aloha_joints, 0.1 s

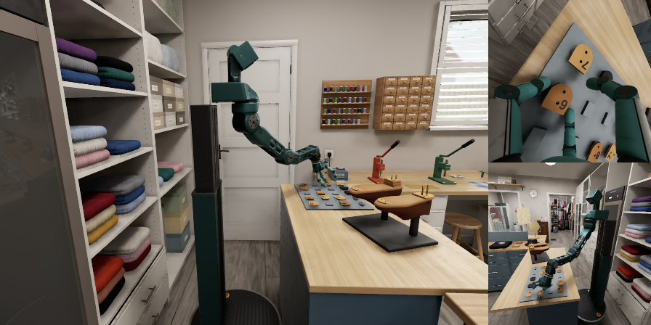R joints -43 48 50 7 -63 112, 592 387 957, 52 -20 -83, 8 -96 28, 67, tips 0 -44 152, 34 20 153, -37 21 152. Torso joints 737. Base. Camera 141 -1209 1433, -6 98 -21, 100 6 -2
[-0.744, 0.831, 0.872, 0.115, -1.095, 1.954, 0.46, 0.000, -0.044, 0.152, 0.034, 0.020, 0.153, -0.037, 0.021, 0.152, 0.737, 0.000, 0.000, 0.000]

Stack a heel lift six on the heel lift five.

[-0.744, 0.831, 0.871, 0.115, -1.095, 1.953, 0.45, 0.000, -0.044, 0.153, 0.034, 0.019, 0.152, -0.033, 0.019, 0.152, 0.737, 0.000, 0.000, 0.000]
